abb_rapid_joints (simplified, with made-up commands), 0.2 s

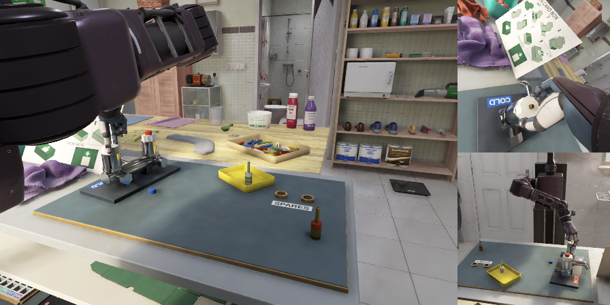R joints 102 7 -111 93 64 -51 71, 516 130 941, 0 0 -100, 86 50 0, 38, tips 15 13 105, 20 64 106, 5 62 105, -9 35 50, -18 34 45. Torso joints 638. Base. Camera -114 -383 1155, 92 26 -30, 27 -96 -1
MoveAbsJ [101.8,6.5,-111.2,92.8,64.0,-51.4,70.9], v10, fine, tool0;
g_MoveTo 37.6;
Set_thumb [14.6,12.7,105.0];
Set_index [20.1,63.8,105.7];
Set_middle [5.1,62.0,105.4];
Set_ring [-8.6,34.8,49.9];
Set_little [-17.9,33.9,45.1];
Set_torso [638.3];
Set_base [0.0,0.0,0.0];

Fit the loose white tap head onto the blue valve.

MoveAbsJ [101.9,6.5,-111.2,92.9,64.0,-51.4,70.8], v10, fine, tool0;
g_MoveTo 38.3;
Set_thumb [14.5,11.6,105.3];
Set_index [19.6,64.8,105.7];
Set_middle [5.6,63.1,105.4];
Set_ring [-8.6,35.0,49.4];
Set_little [-18.1,33.9,44.9];
Set_base [0.2,0.0,0.0];
